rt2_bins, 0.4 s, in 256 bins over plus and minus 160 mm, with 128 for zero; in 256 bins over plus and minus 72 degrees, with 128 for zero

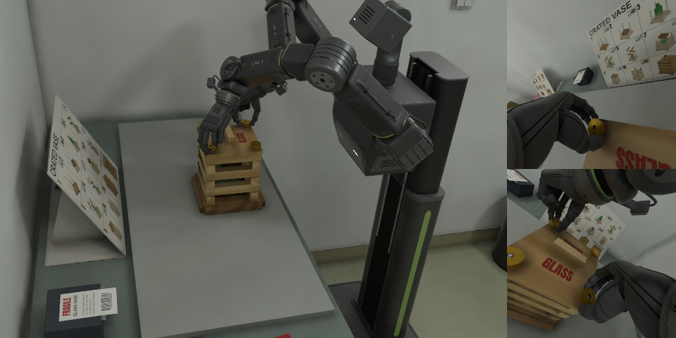R 403 -102 1056, -1 0 -100, 97 -23 -1, 23, tips 13 21 104, 21 56 106, 5 57 105, -8 35 48, -18 34 43. L 526 20 1057, 0 0 -100, -72 -70 0, 23, tips 13 -21 105, 20 -58 105, 5 -57 105, -8 -34 55, -18 -33 50. Base. Camera 770 1274 1788, -24 -82 -53, -97 25 5

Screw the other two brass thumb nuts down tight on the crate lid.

0 128 128 131 128 128 191 156 128 124 128 128 132 128 128 131 128 128 128 128 128 128 128 128 128 128 128 128 97 231 128 122 127 127 130 128 128 130 127 128 128 128 128 128 126 128 128 128
